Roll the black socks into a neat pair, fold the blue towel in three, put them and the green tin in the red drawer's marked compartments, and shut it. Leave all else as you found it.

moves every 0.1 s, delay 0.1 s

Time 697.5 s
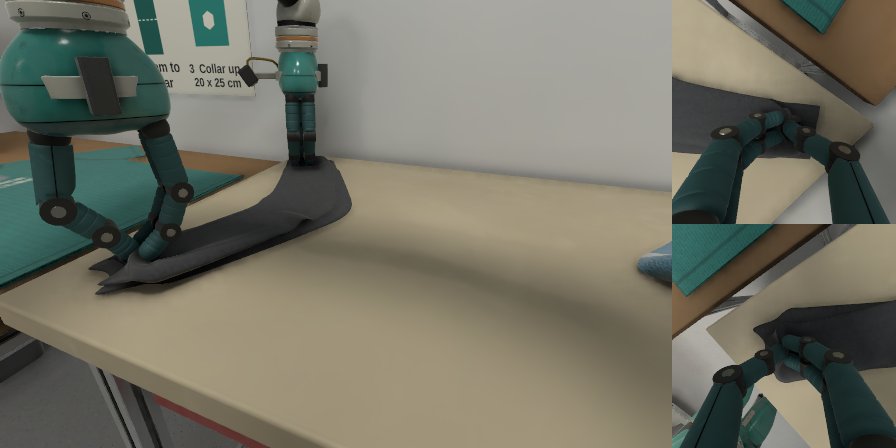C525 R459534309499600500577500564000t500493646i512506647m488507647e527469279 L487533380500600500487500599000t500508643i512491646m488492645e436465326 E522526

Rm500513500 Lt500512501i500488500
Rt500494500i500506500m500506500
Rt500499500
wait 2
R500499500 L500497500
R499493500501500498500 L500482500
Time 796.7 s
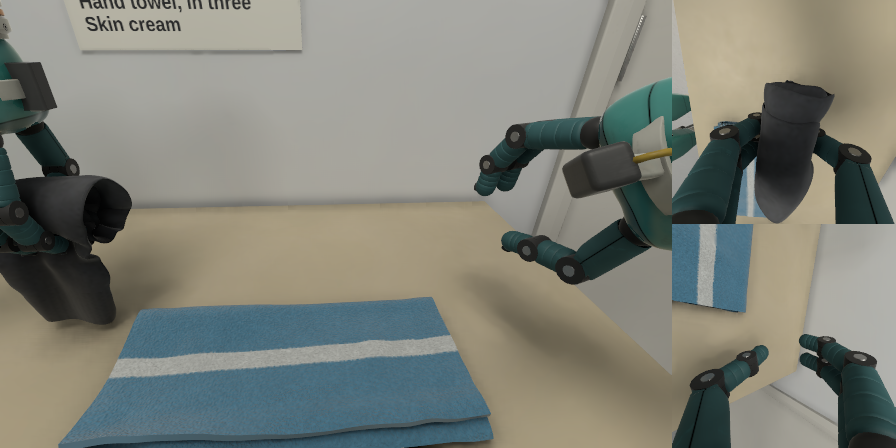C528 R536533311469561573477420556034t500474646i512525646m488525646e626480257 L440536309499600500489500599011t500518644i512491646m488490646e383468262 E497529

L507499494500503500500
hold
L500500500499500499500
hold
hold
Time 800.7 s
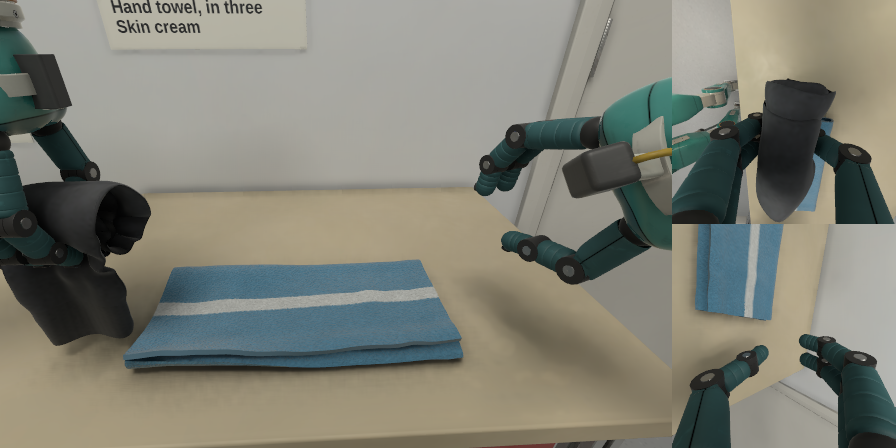C528 R536533311469561573477420556034t500474646i512525646m488525646e626480257 L446535305500600500495500600011t500518644i512491646m488490646e384468264 E497529

B490501500
B490501500
B490501500
B491500500
B491500500
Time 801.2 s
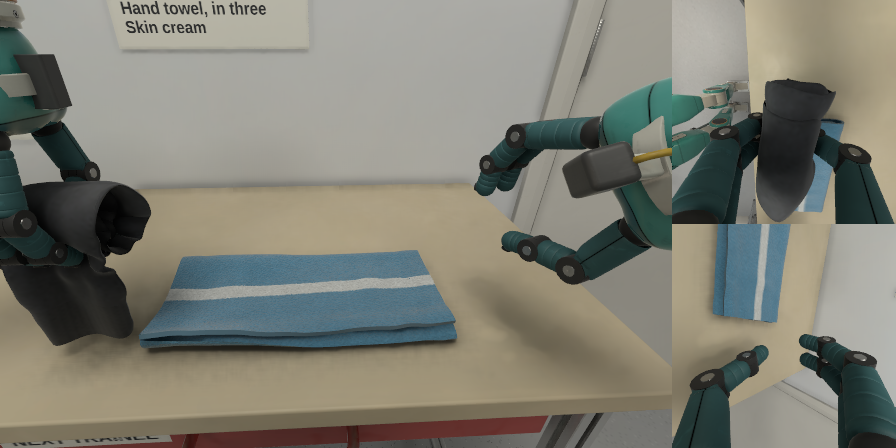C528 R536533311469561573477420556034t500474646i512525646m488525646e626480257 L446535305500600500495500600011t500518644i512491646m488490646e384468264 E497529

B492501500
B494501500
B496500501
B497500500
hold
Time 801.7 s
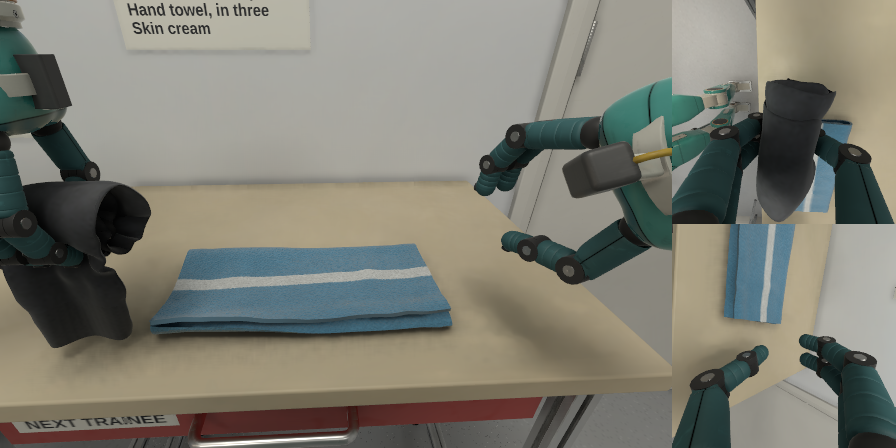C528 R536533311469561573477420556034t500474646i512525646m488525646e626480257 L446535305500600500495500600011t500518644i512491646m488490646e384468264 E497529

hold
B498500501
B496500501
B495501500
B494501500
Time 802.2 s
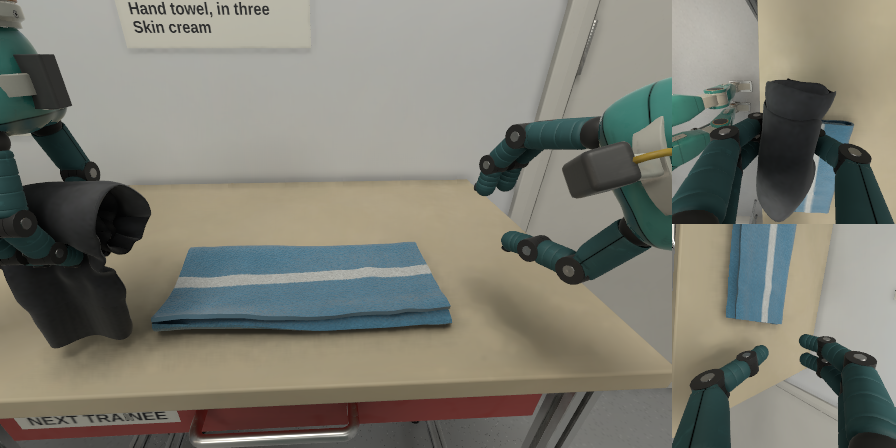C528 R536533311469561573477421556034t500474646i512525646m488525646e626480257 L446535305500600500495500600011t500518644i512491646m488490646e384468263 E497529

B493501500
B491501500
B490501500
B490500500
B490500500
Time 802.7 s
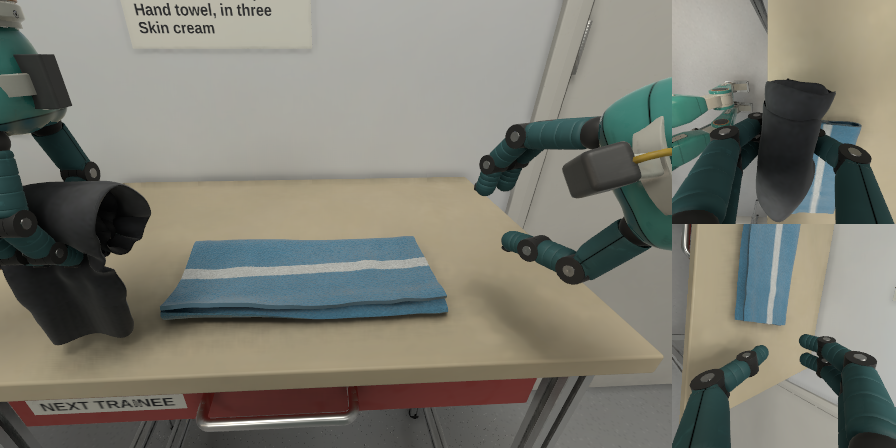C528 R536533311469561573477421556034t500474646i512525646m488525646e626480257 L446535305500600500495500600011t500518644i512491646m488490646e384468263 E497529

B490501500
B490501500
B491501500
B491501500
B492501500
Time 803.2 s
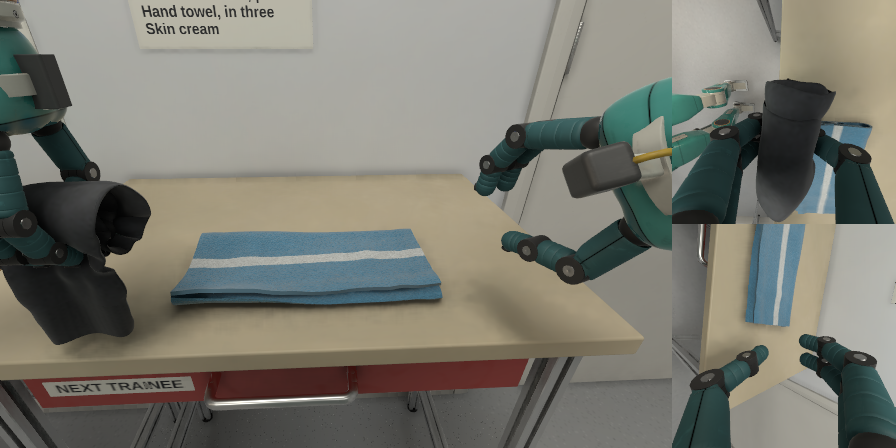C528 R536533311469561573477420556034t500474646i512525646m488525646e626480257 L446535305500600500495500600011t500518644i512491646m488490646e384468264 E497529

B494500500
B495500500
B496500500
hold
hold
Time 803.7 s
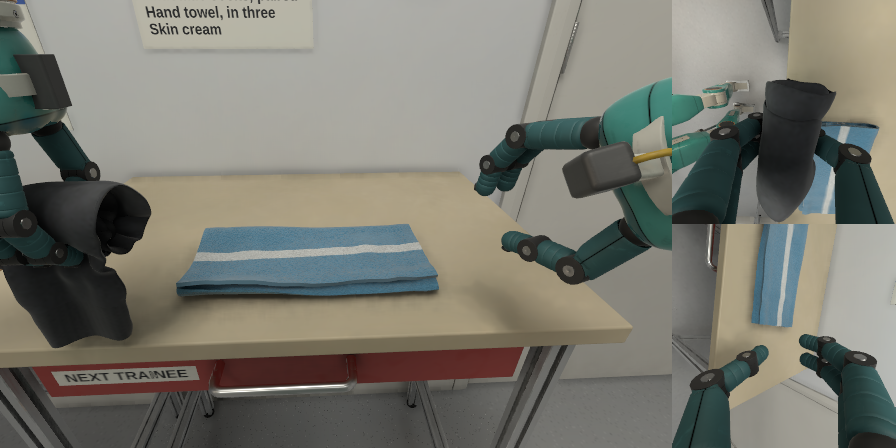C528 R536533311469561573477420556034t500474646i512525646m488525646e626480257 L446535305500600500495500600011t500518644i512491646m488490646e384468264 E497529

B499501500
B497501500
B495500500
B494500500
B493501500
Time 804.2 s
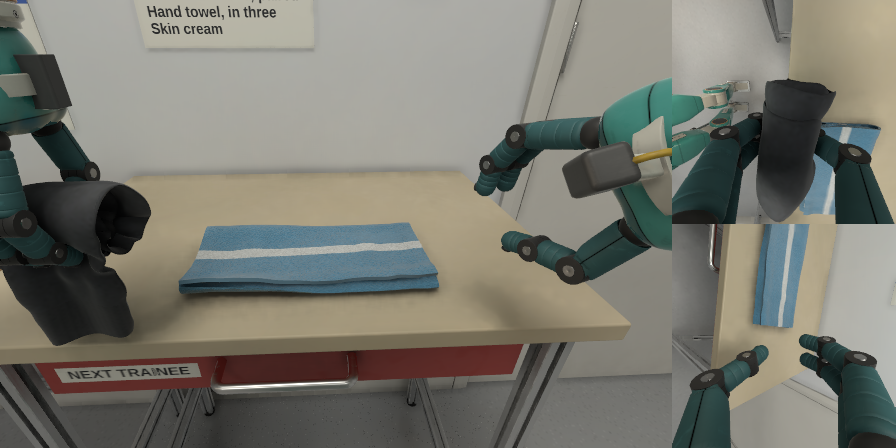C528 R536533311469561573477421556034t500474646i512525646m488525646e626480257 L446535305500600500495500600011t500518644i512491646m488490646e384468263 E497529

B492501500
B491501500
B490501500
B490500500
B490500500
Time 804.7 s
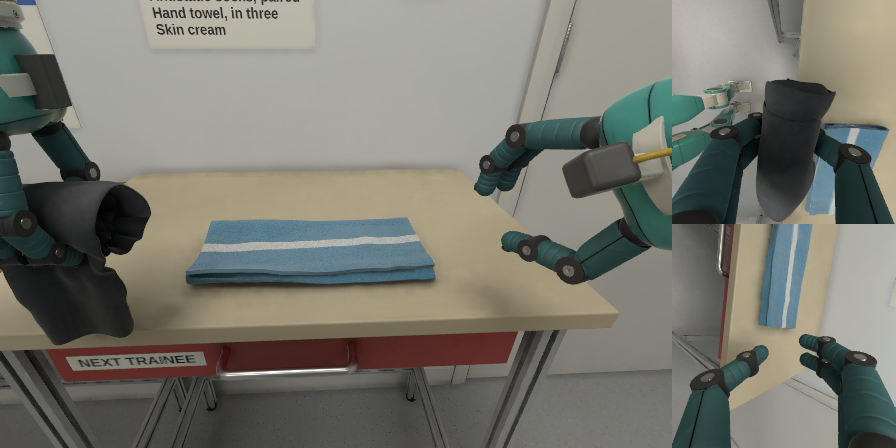C528 R536533311469561573477421556034t500474646i512525646m488525646e626480257 L446535305500600500495500600011t500518644i512491646m488490646e384468263 E497529

B490501500
B490501500
B491501501
B492501501
B493501500
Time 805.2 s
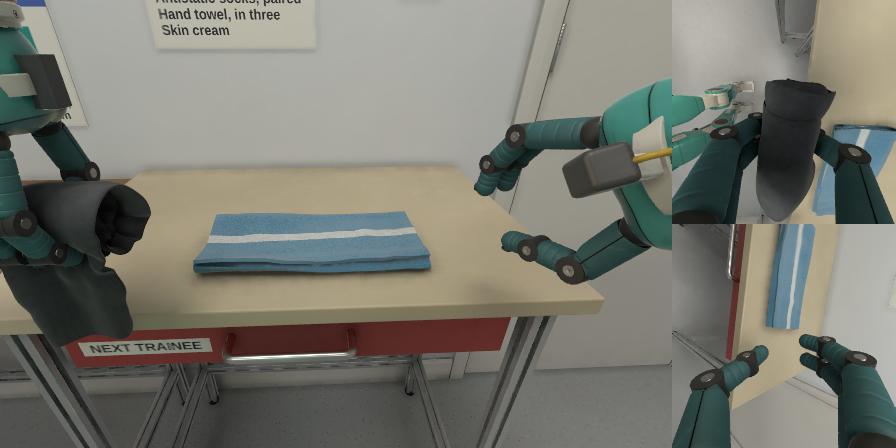C528 R536533311469561573477420556034t500474646i512525646m488525646e626480257 L446535305500600500495500600011t500518644i512491646m488490646e384468264 E497529

B494500500
B496500500
B498500500
hold
B499500500
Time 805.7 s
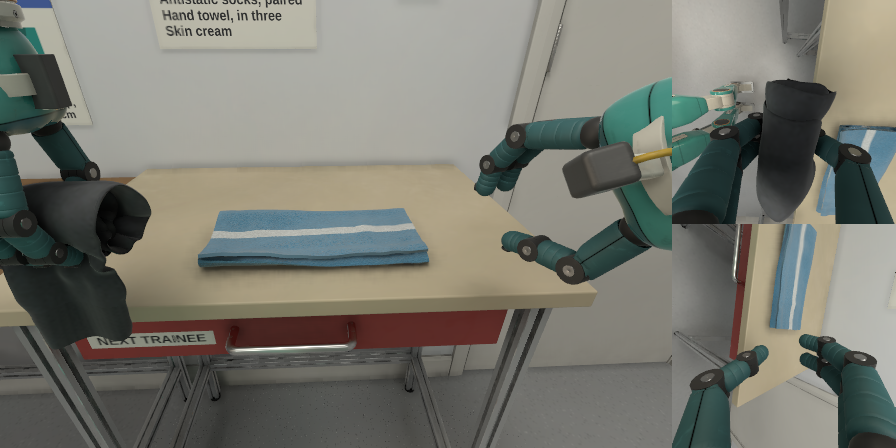C528 R536533311469561573477420556034t500474646i512525646m488525646e626480257 L446535305500600500495500600011t500518644i512491646m488490646e384468264 E497529

B497500500
B496501500
B495501500
B493501500
B492500500
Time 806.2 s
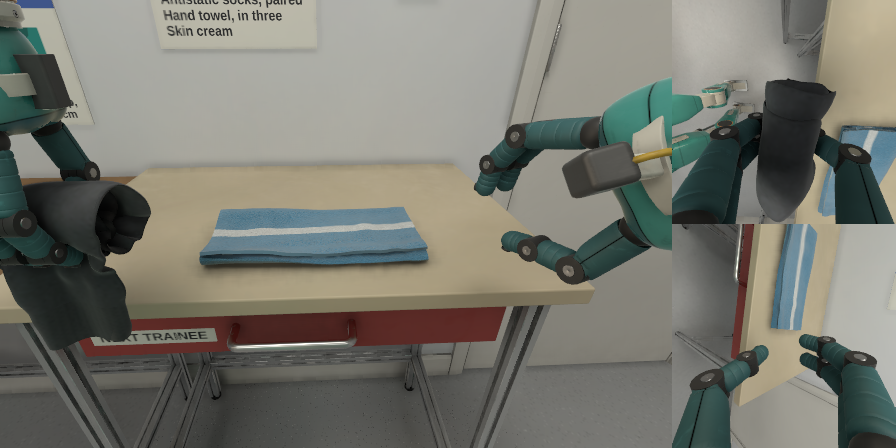C528 R536533311469561573477420556034t500474646i512525646m488525646e626480257 L446535305500600500495500600011t500518644i512491646m488490646e384468264 E497529

B491500500
B490501500
B490501500
B490501500
B490501500
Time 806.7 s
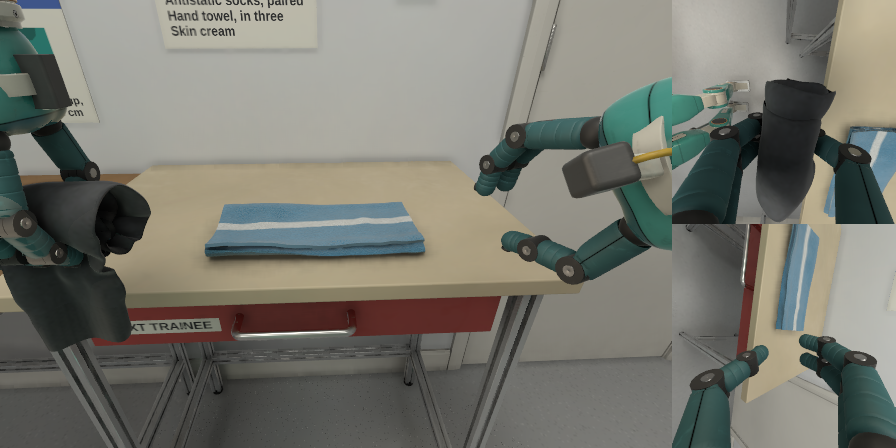C528 R536533311469561573477420556034t500474646i512525646m488525646e626480257 L446535305500600500495500600011t500518644i512491646m488490646e384468263 E497529

B490501500
B491501500
B492501500
B493500500
B494500500
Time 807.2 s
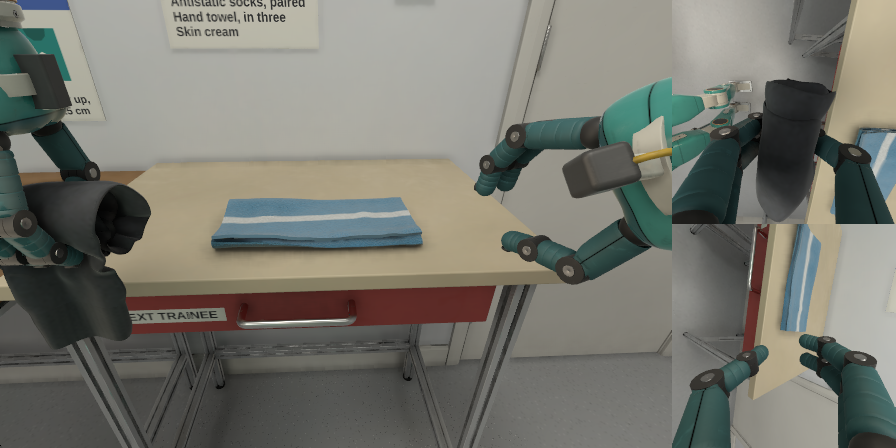C528 R536533311469561573477420556034t500474646i512525646m488525646e626480257 L446535305500600500495500600011t500518644i512491646m488490646e384468264 E497529

B496500500
hold
B499500500
B499500500
B497501500
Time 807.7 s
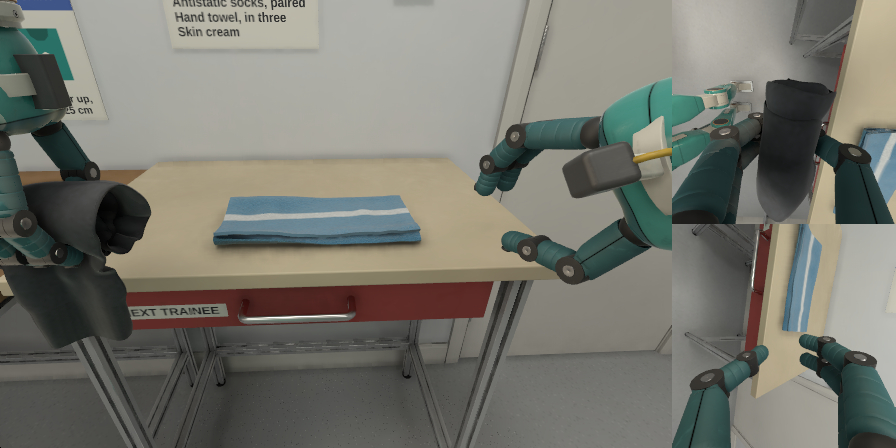C528 R536533311469561573477420556034t500474646i512525646m488525646e626480257 L446535305500600500495500600011t500518644i512491646m488490646e384468264 E497529

B495501500
B494500500
B492500500
B491501500
B490501500
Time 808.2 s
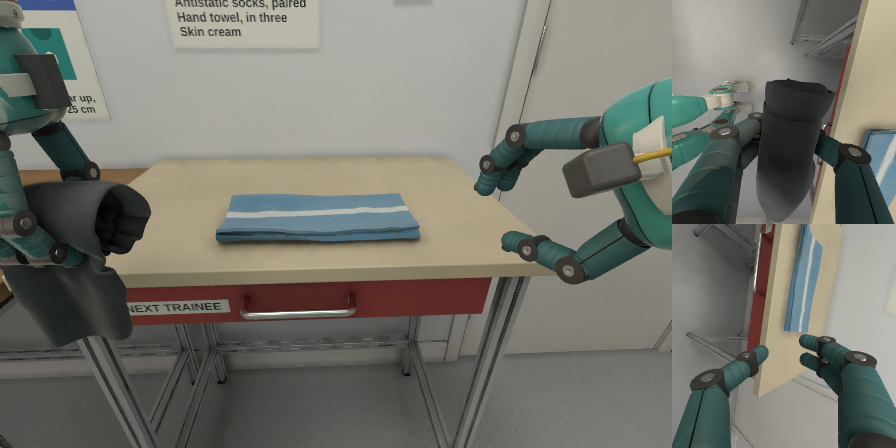C528 R536533311469561573477421556034t500474646i512525646m488525646e626480257 L446535305500600500495500600011t500518644i512491646m488490646e384468263 E497529

B490501501
B490501501
B491501500
B491501499
B492500500
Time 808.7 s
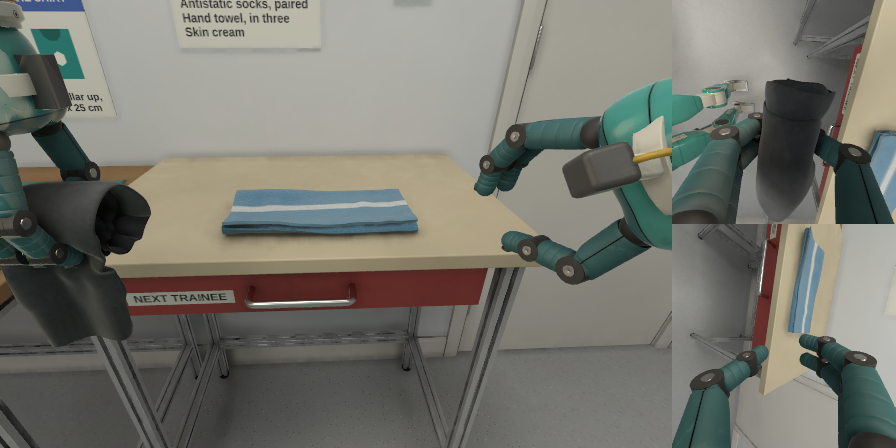C528 R536533311469561573477420556034t500474646i512525646m488525646e626480257 L446535305500600500495500600011t500518644i512491646m488490646e384468264 E497529

B494500500
B495500500
B497501500
hold
hold
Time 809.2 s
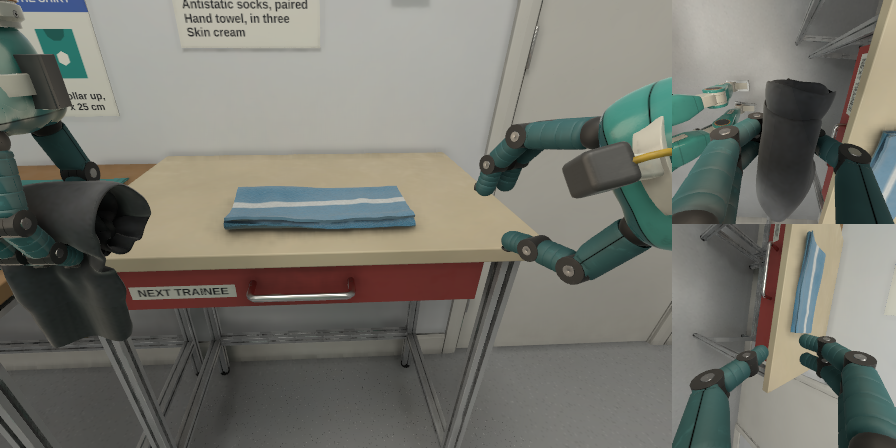C528 R536533311469561573477420556034t500474646i512525646m488525646e626480257 L446535305500600500495500600011t500518644i512491646m488490646e384468264 E497529

hold
hold
hold
hold
hold
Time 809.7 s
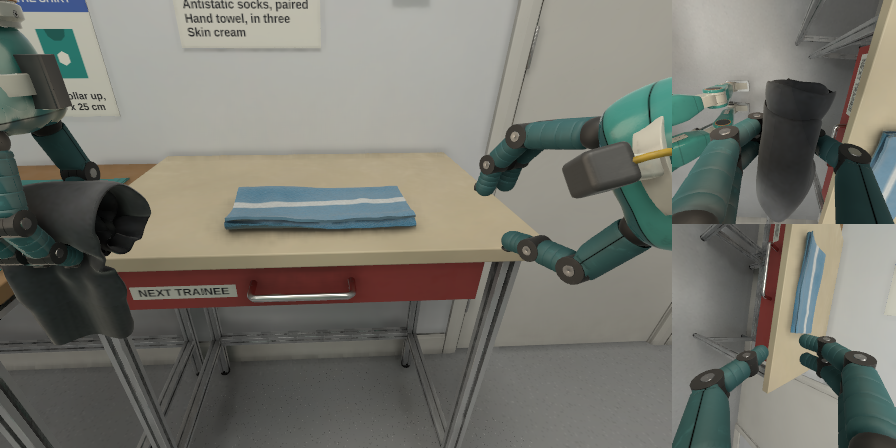C528 R536533311469561573477420556034t500474646i512525646m488525646e626480257 L446535305500600500495500600011t500518644i512491646m488490646e384468264 E497529

hold
E510505
E534517
E563532
E582541
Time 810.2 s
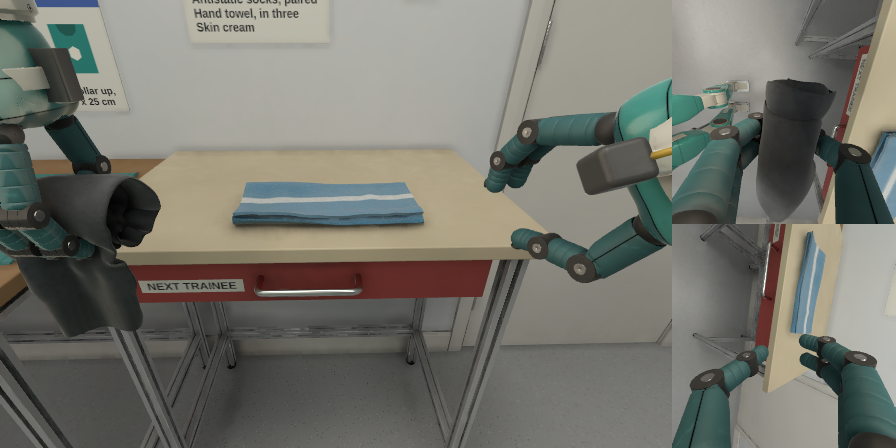C530 R540533310473561575479420557034t500474646i512525646m488525646e627479252 L449535307500600500499500600011t500518644i512491646m488490646e386468269 E500530

E579540
E555527
hold
hold
hold
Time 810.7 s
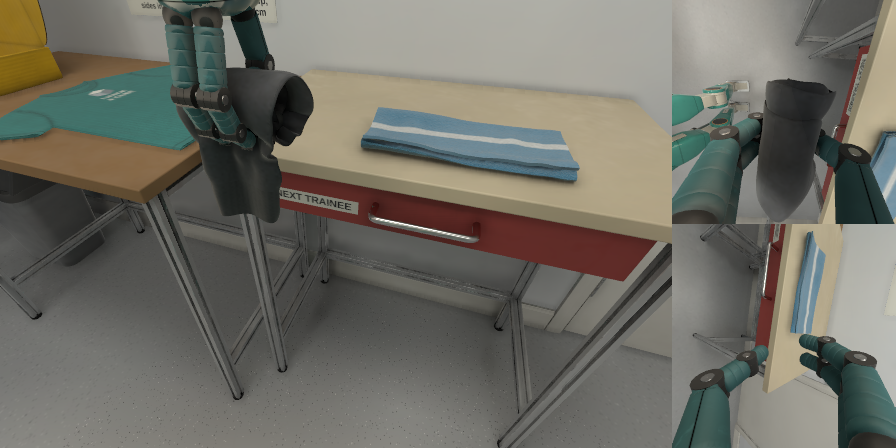C539 R565529292500561580500420561034t500474646i512525646m488525646e628475208 L479531320500600500533500594011t500518644i512491646m488490646e407464306 E519540

hold
hold
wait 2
R490518507504501500500
R481535513508501500500
R477543515509501500500
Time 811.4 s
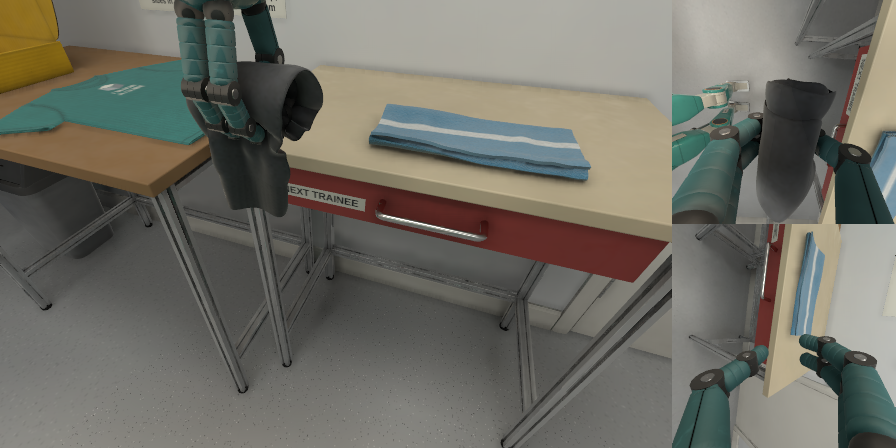C540 R563534293501558582501418558034t500474646i512525646m488525646e627479208 L480531321500600500535500594011t500518644i512491646m488490646e408463307 E520540

R477542516509502499500e477554513
R477542515510502499500e474551511
R477542515510501500500e472548507
R477543515509501500500e470546505
R477541516509501500500e466542504
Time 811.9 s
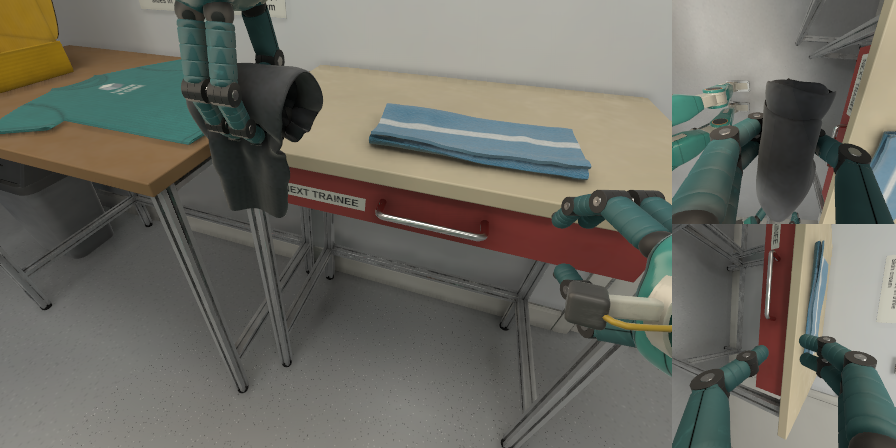C540 R552554301503544590502410544034t500474646i512525646m488525646e614508215 L480531321500600500535500594011t500518644i512491646m488490646e408464307 E520540

R478540518510501500500e464538505
R480538523511502499500e461534508
R482535530513503499500e456531512
R485530535515503499500e452526516
R488524536514503499500e452519519
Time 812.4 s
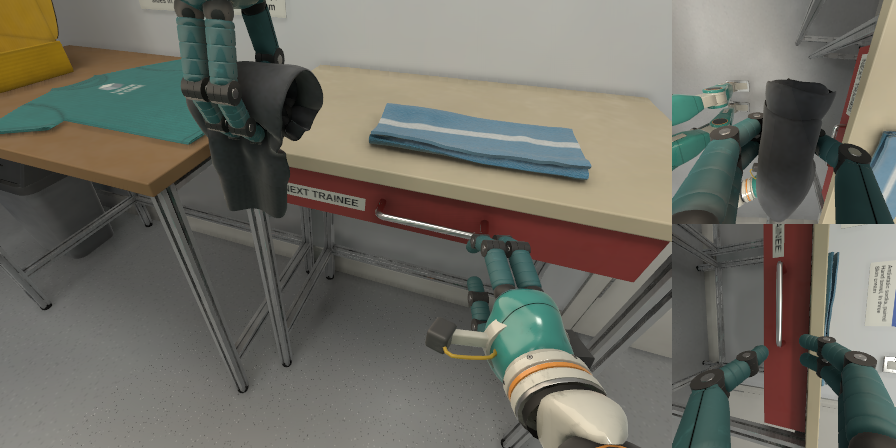C540 R540575316508521597502402521034t500474646i512525646m488525646e593528219 L480531321500600500535500594011t500518644i512491646m488490646e408463307 E520540

R490520535512503499500e451512522
R493514526509502499500
R497506513
R501502503501500500500
hold
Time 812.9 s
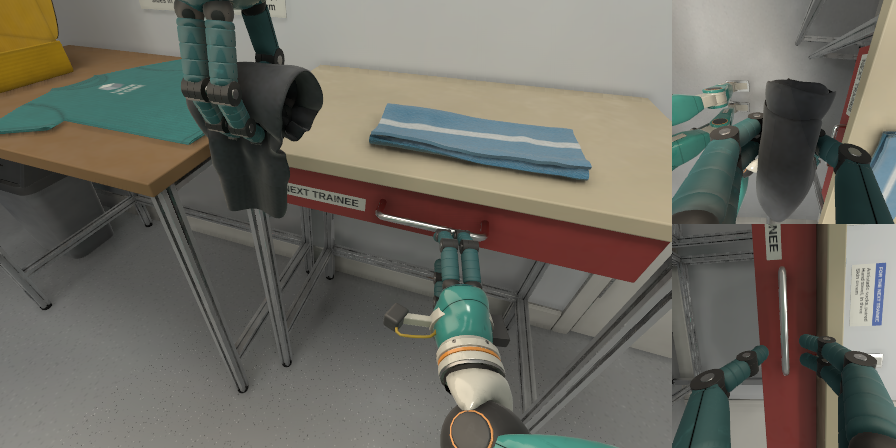C540 R536582328511505599500400505034t500474646i512525646m488525646e572535228 L480531321500600500535500594011t500518644i512491646m488490646e408464307 E520540

R501500500
hold
hold
R502500511
R503501521
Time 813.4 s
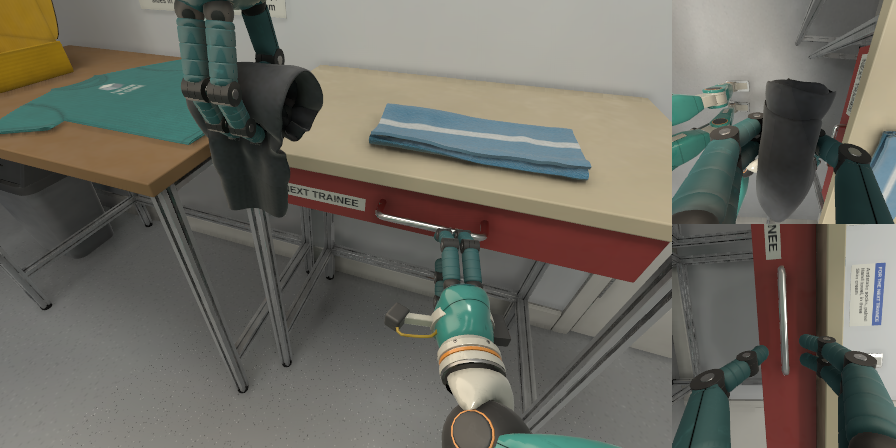C540 R536582328511505599500400505034t500474646i512525646m488525646e572535228 L480531321500600500535500594011t500518644i512491646m488490646e408464307 E520540

R503501525
R503501524
R504500525
R504501523
R502501514
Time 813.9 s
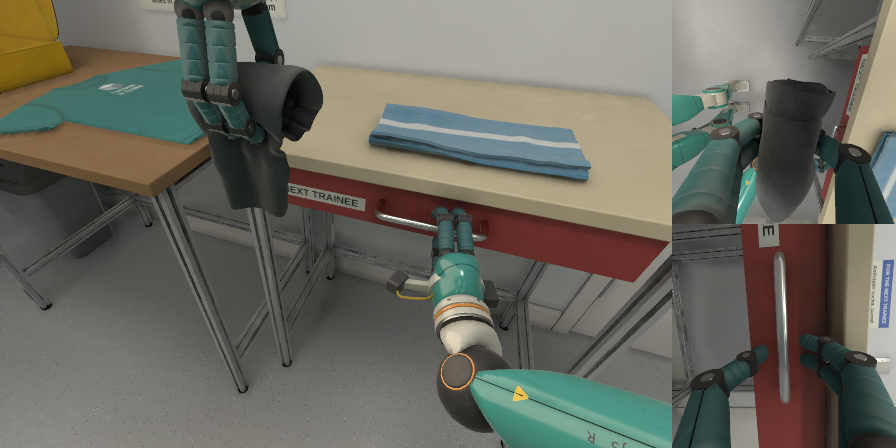C540 R538583342511504599500400504034t500474646i512525646m488525646e564532236 L480531321500600500535500594011t500518644i512491646m488490646e408464307 E520540

hold
hold
R500500500
hold
hold
Rt500505500i500496500m500496500
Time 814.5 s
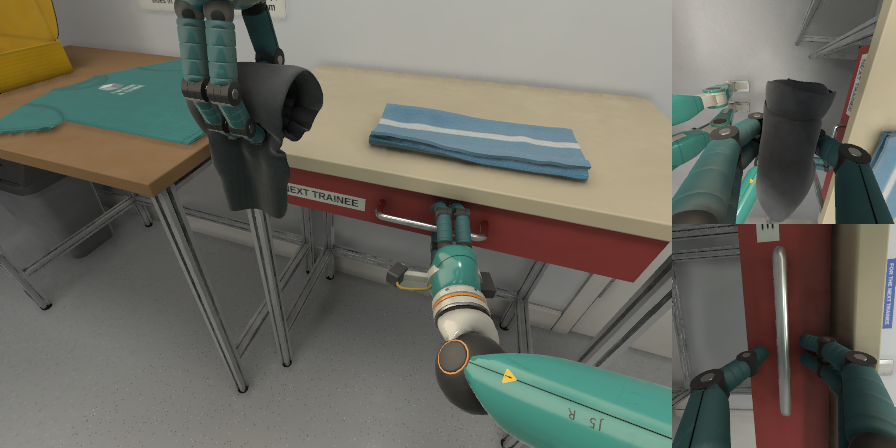C540 R539583345511505599500400505034t500474646i512525646m488525646e560531238 L480531321500600500535500594011t500518644i512491646m488490646e408464307 E520540

hold
Rt500505500i500496500
Rt500505500i500496500m500496500
Rt500505500i500496500m500496500
Rt500505500i500496500
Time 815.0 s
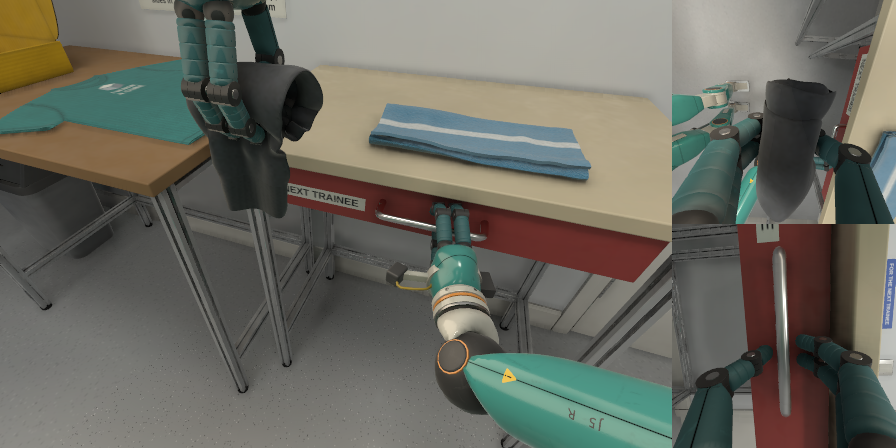C540 R538583345511505599500400505024t500480646i512520646m488521646e560531238 L480531321500600500535500594011t500518644i512491646m488490646e408464307 E520540

Rt500505500i500496500m500496500
Rt500505500i500496500m500496500
Rt500505500i500496500
Rt500505500i500496500m500496500
Rt500505500i500496500m500496500
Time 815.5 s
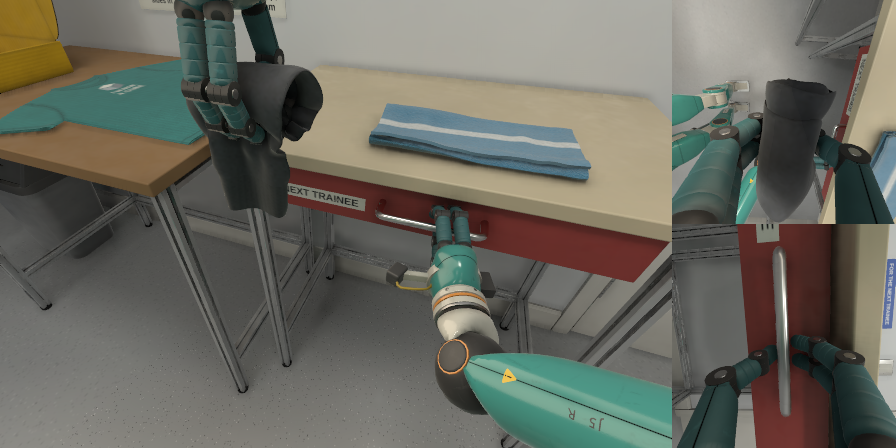C540 R539583345511505599500400505011t500487646i512515646m488516646e560531238 L480531321500600500535500594011t500518644i512491646m488490646e408464307 E520540

Rt500505500i500496500
Rt500505500i500496500m500496500
Ri500496500m500496500
Rt500500499i500495500m500496500
Rt500499499i500495500m500496500
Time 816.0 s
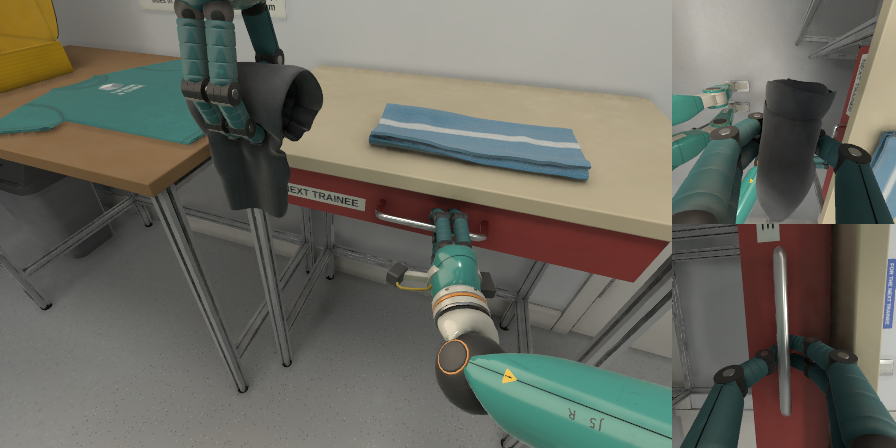C540 R539583345511505599500400505000t500493646i512509646m488510646e560531238 L480531321500600500535500594011t500518644i512491646m488490646e408464307 E520540

Rm500496500
Rm500496500
Rt500505498i500497499m500498499
R498500495t500516492i500489494m500491495
R493500482t500524486i500483490m500485491
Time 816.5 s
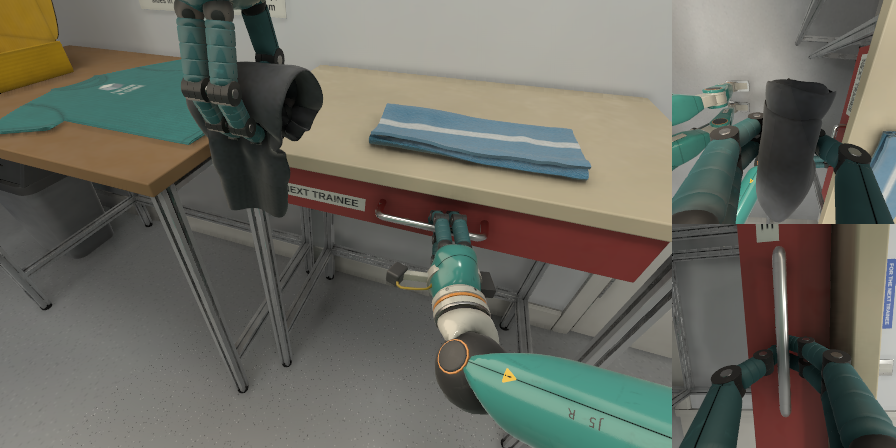C540 R539583345511505599500400505000t500492645i512505646m488505646e560531238 L480531321500600500535500594011t500518644i512491646m488490646e408464307 E520540

R488500469t500525485i500481489m500484491
R486499462t500524484i500481489m500485492
R486498461500499500500t500522485e519508479
R486498460498497500500t500523485i500481489
R485498459497495499500i500482490
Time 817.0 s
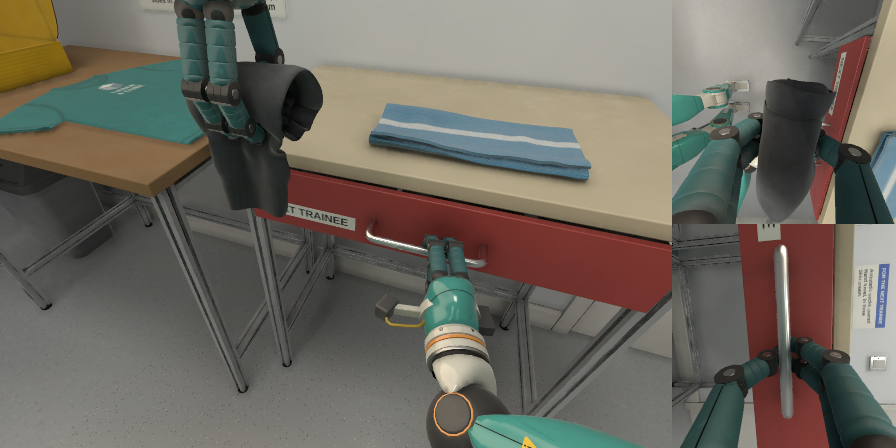C540 R533583330510506599501400506000t500497643i512502645m488501643e568535229 L480531321500600500535500594011t500518644i512491646m488490646e408463307 E520540

R484498457495493499500
R484497455494491499500e528500478
R484497454493490499500e527497480
R484497455493490499500e524497481
R484497455493491499500e521497481
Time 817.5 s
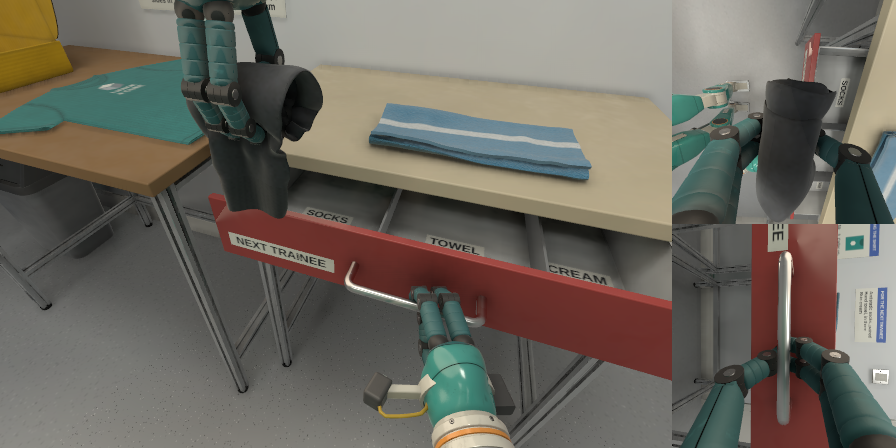C540 R525583307497516599498401516000t500497643i512502645m488500643e582536217 L480531321500600500535500594011t500518644i512491646m488490646e408464307 E520540

R484497454494491499500e519496482
R484497454494490499500e518495483
R484497454493490499500e516495484
R484497454493490499500e515495486
R485497456493491500500e513495487
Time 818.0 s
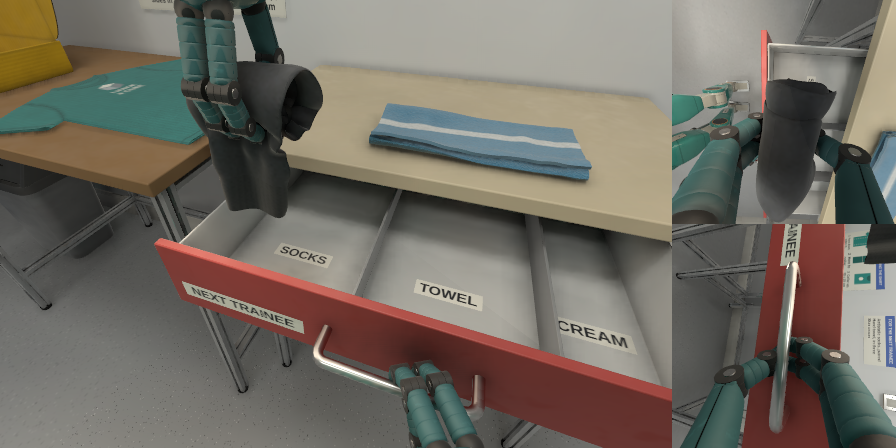C540 R516583283482529594493404528000t500497643i512502645m488500643e591534208 L480531321500600500535500594011t500518644i512491646m488490646e408463307 E520540

R487497462494492499500i500481489e510496489
R489496468496493499500e508497491
R491496473497494499500i500481489
R493496479497496499500
R497496488
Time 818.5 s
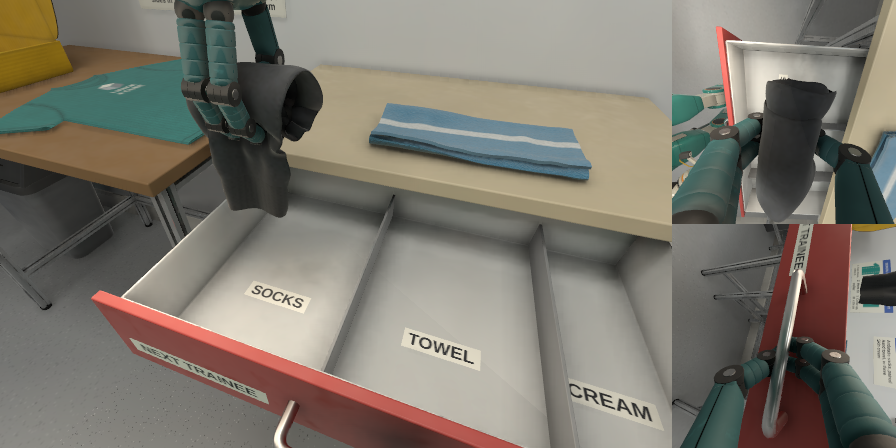C540 R509584266471537588489407535000t500497643i512503645m488500643e594534202 L480531321500600500535500594011t500518644i512491646m488490646e408464307 E520540

hold
hold
hold
hold
Rt500521487i500483490m500489494
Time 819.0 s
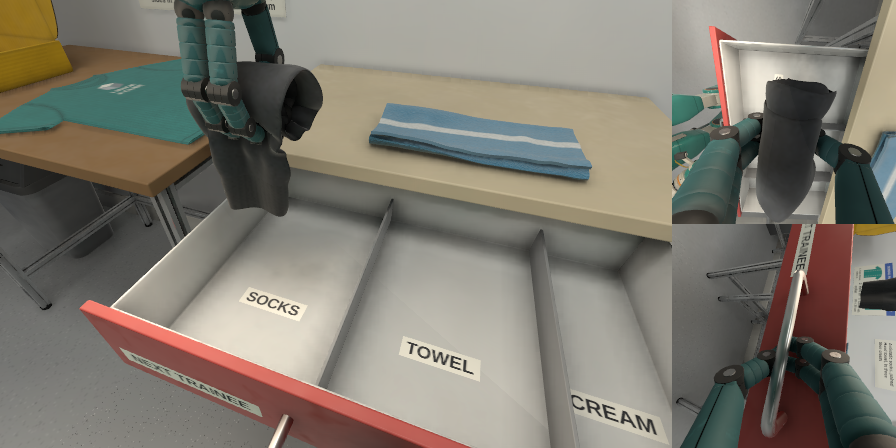C540 R508583263470538587488408536000t500497643i512503646m488500643e594534201 L480531321500600500535500594011t500518644i512491646m488490646e408463306 E520540

Rt500507495i500496496m500501499
Rt500488501i500513500m500516503
Rt500480502i500519501m500519503
Rt500479502i500520501m500520503
Rt500484501i500514501
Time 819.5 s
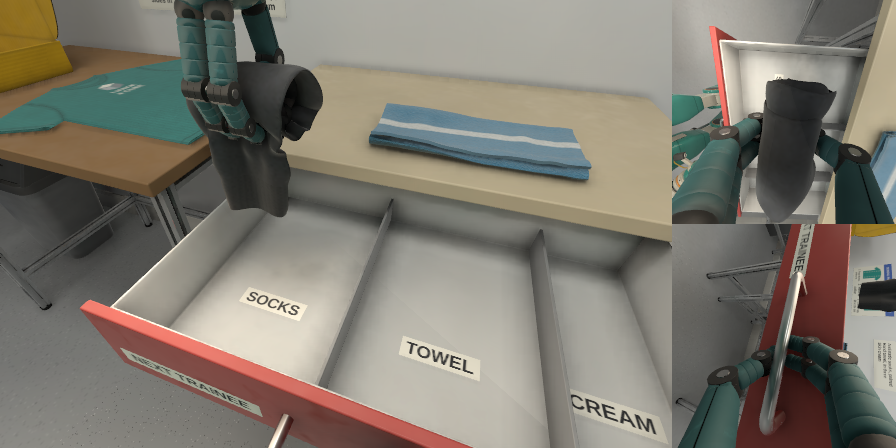C540 R508583262470538587488408536007t500487644i512512646m488511645e595534201 L480531321500600500535500594011t500518644i512491646m488490646e408464307 E520540

Rt500495500i500505500
Rt500501500
Ri500498500
hold
Ri500499500
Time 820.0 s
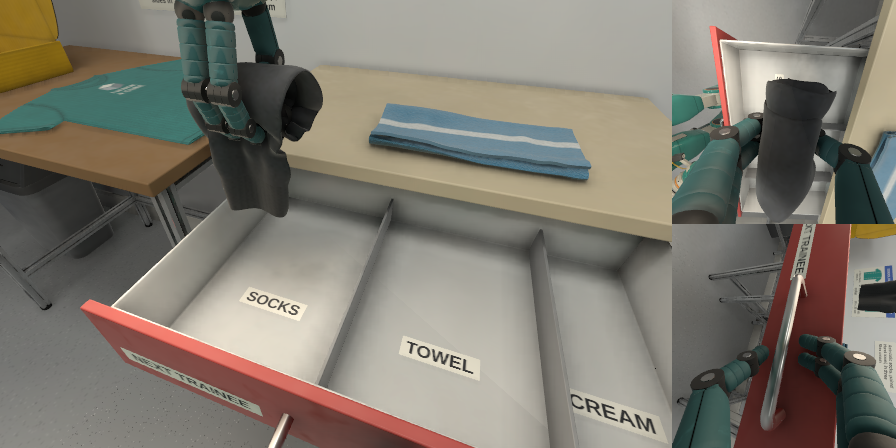C540 R508583262469539587487408537031t500476645i512524647m488523646e595533201 L480531321500600500535500594011t500518644i512491646m488490646e408464307 E520540

hold
hold
hold
R504495488t500498500i500502500m500502500 L503517510
R508488478t500495500i500505500m500505500 L505535520
R511477477501500500500e517489487 L506544523
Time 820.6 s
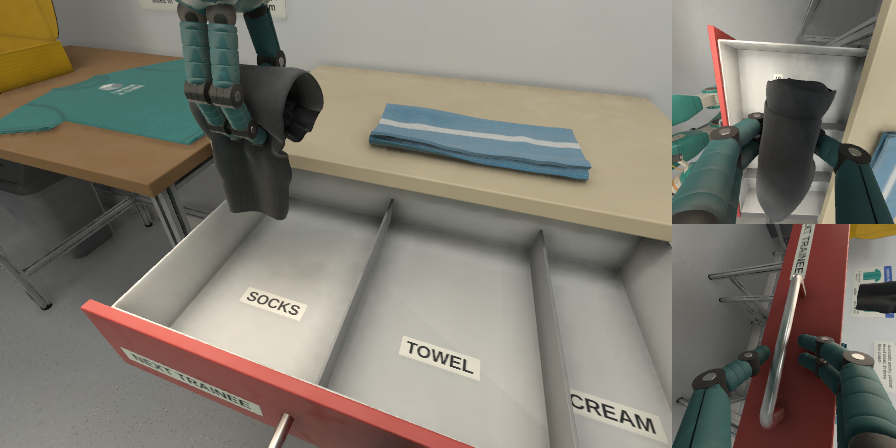C540 R509582260469539587487408537030t500476645i512523647m488523646e596533200 L481533323500600500535500594011t500518644i512491646m488490646e409465307 E520540

R511466483502499500500e519486491 L506542523
R511458489503500501500e519484494 L505542519
R512455497e518483497 L503543513
R517461511502502501500e517482504 L501541506
R521472524500505500500e514483511 L499540498
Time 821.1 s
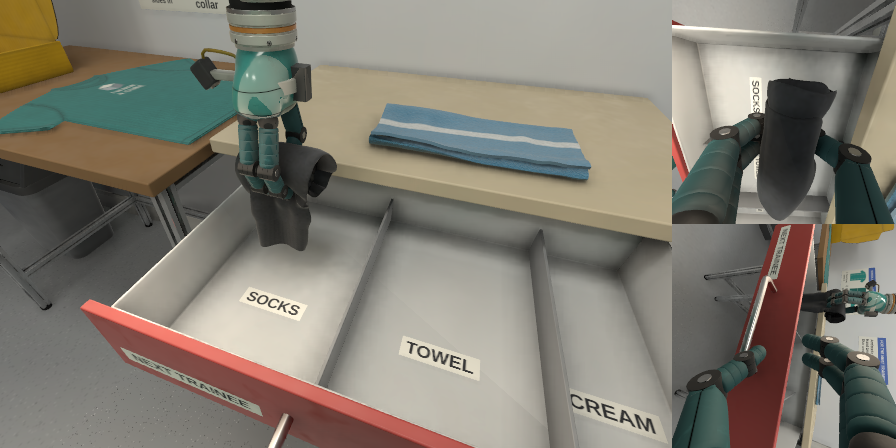C540 R515563252469536588488407534040t500471645i512528647m488528647e606525195 L484557333500600499534501594011t500518644i512491646m488490646e417478309 E520540

R524483535498507499500e511484519 L497535492501501500500
R525490542497507499500e509483523 L495528489
R526492543497507500500e509482523 L494526485
R526488542497507500500e509480523 L494521484
R526484541496507499500e508477524 L494519483
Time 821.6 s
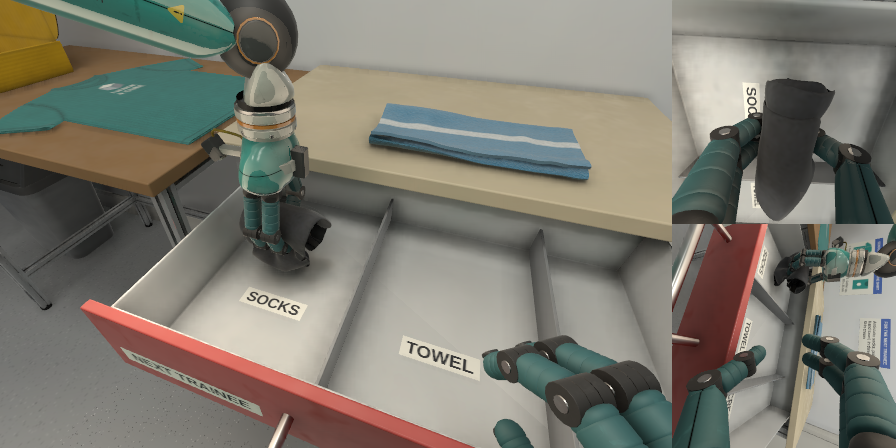C540 R528554271479540589491408539040t500471645i512528647m488528647e612516204 L482575329500600500535500594011t500518644i512491646m488490646e417487307 E520540

R525482540495508499500e507475525 L494519483
R524480538491509500500e507470528 L494519483
R523480535486509501500e506466531 L494518484
R521484535484509502500e503466531 L496511490
R520490537484509502500e499468530
